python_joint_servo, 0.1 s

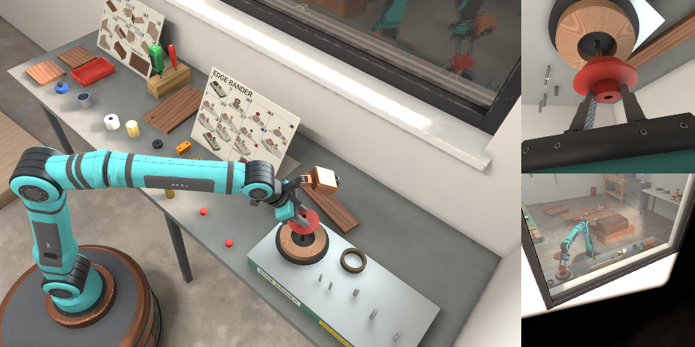R joints 52 9 87 2 46 -3, 577 -648 191, 40 -47 -79, 77 64 0, 37. Base. Camera -23 -933 1175, 51 38 -77, 62 -79 2
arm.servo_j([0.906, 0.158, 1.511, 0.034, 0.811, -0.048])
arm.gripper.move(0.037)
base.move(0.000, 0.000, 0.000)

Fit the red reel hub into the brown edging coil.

arm.servo_j([0.913, 0.169, 1.508, 0.035, 0.801, -0.051])
arm.gripper.move(0.027)
